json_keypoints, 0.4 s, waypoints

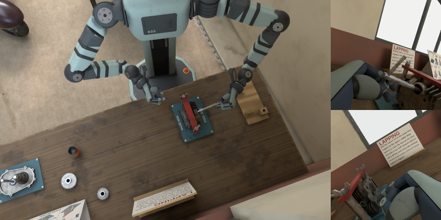R 378 -15 101, 28 94 -17, 96 -29 -1, 0, tips 17 37 67, 15 40 104, 5 37 62, -8 34 55. L 450 209 108, 19 -93 -30, -96 -11 -25, 0, tips 12 -52 97, 19 -36 103, 4 -25 95, -9 -37 46. Base. Camera 834 -45 1335, -31 2 -95, 13 99 -2
{"right": {"points": [344.7, -128.5, 120.9, 368.8, -12.2, 100.7, 387.9, -18.0, 100.4], "thumb": [17.4, 37.2, 67.3], "index": [14.7, 40.1, 104.2], "middle": [5.1, 36.8, 62.1], "ring": [-8.1, 34.1, 55.3]}, "left": {"points": [428.2, 321.1, 144.5, 440.8, 207.9, 105.5, 460.1, 210.1, 110.5], "thumb": [12.4, -51.6, 97.1], "index": [18.6, -36.4, 103.0], "middle": [3.6, -25.4, 95.4], "ring": [-8.6, -36.7, 46.5]}, "base": [0.0, 0.0, 0.000]}

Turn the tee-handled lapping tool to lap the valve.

{"right": {"points": [343.9, -125.7, 121.2, 367.9, -9.5, 101.0, 387.1, -15.2, 100.7], "thumb": [17.8, 37.0, 67.5], "index": [14.9, 39.5, 104.0], "middle": [5.2, 36.8, 62.0], "ring": [-8.1, 34.1, 55.2]}, "left": {"points": [429.4, 316.8, 142.2, 444.6, 203.9, 103.2, 462.8, 205.3, 111.3], "thumb": [18.6, -71.7, 81.8], "index": [13.5, -20.9, 93.0], "middle": [3.3, -23.4, 93.8], "ring": [-8.5, -36.3, 46.7]}, "base": [0.0, 0.1, 0.001]}
